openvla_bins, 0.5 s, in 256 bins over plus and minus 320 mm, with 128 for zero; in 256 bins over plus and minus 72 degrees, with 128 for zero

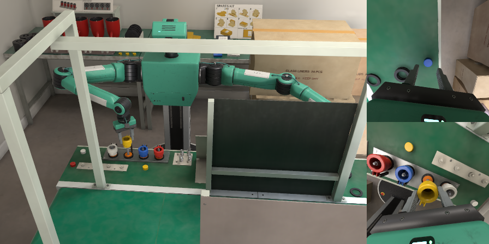R -302 92 1948, 1 83 56, -88 27 -39, 53. L 792 163 1917, 1 83 56, 35 -53 78, 48. Base. Camera 1293, -2 -83 -56

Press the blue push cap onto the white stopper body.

128 135 133 128 127 128 100 127 136 134 122 136 116 110 128 128 128
